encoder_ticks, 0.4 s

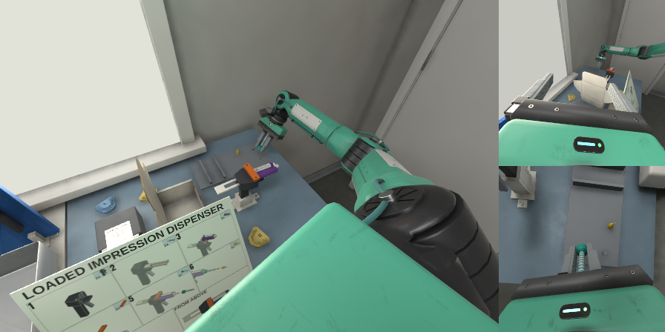R joints 37 52 -26 59 -92 88 -105, 619 -538 73, 10 52 -85, 99 3 13, 20. L joints 32 49 -11 117 110 -58 137, 554 200 434, 33 -93 -17, -94 -30 -17, 110. Torso joints 706. Base. Head -40 47. Camera 116 -52 697, 52 -44 -73, -64 -77 0
2467,2645,1749,2716,1006,3050,848,20,2415,2610,1921,3380,3297,1390,3603,110,706,0,0,2048,1593,2578

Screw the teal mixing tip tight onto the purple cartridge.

2348,2668,1858,2724,1201,3079,780,18,2415,2610,1921,3380,3297,1390,3603,110,706,0,0,2048,1593,2578
